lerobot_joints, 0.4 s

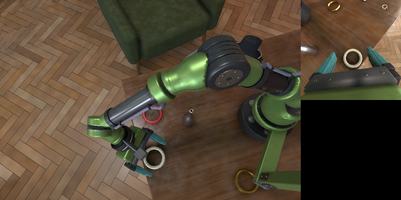R joints -29 51 13 76 -21 106 0, 276 309 67, -64 -4 -76, -5 100 0, 94. Camera 230 342 675, 23 -30 -93, -88 -48 -6
{"j1.pos": -29.1, "j2.pos": 50.9, "j3.pos": 13.4, "j4.pos": 75.7, "j5.pos": -20.7, "j6.pos": 105.7, "j7.pos": -0.2, "grip.pos": 100}

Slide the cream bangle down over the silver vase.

{"j1.pos": -29.2, "j2.pos": 52.9, "j3.pos": 13.1, "j4.pos": 76.0, "j5.pos": -19.5, "j6.pos": 102.6, "j7.pos": 0.4, "grip.pos": 100}
